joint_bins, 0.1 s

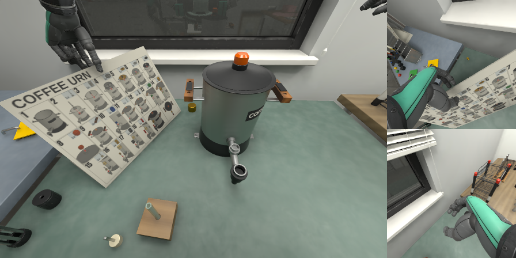R joints 151 66 -104 93 -104 83 -76, 623 -377 1135, 54 35 -77, 43 -90 -11, 35, tips 15 22 125, 24 71 126, 7 72 125, -10 40 66, -21 39 60. L joints 140 44 -113 76 92 -100 90, 611 311 999, -13 -25 -96, -40 -87 28, 30, tips 15 -24 124, 24 -69 125, 6 -70 125, -10 -40 65, -21 -39 59. Torso joints 135. Base. Head 2 30. Camera 209 3 1168, 69 3 -72, 3 -100 -1

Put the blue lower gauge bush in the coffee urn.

127 128 127 128 128 127 128 92 128 128 128 128 128 128 128 128 128 128 128 128 128 128 128 129 127 127 124 129 128 125 80 128 128 128 128 128 128 128 128 128 128 128 128 128 128 128 129 128 128 128 128 128
